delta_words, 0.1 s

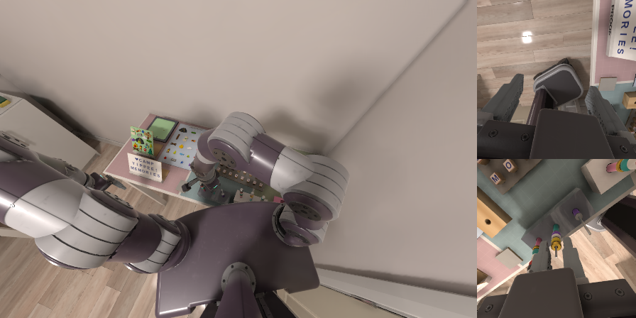R -121 718 259, 0 100 1, 69 1 -72, 21. L -487 621 184, -1 100 0, 56 0 83, 94. Base. Camera 856, 0 87 49, 100 0 0

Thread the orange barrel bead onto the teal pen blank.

R up 33 away 1 L right 0 B500500500
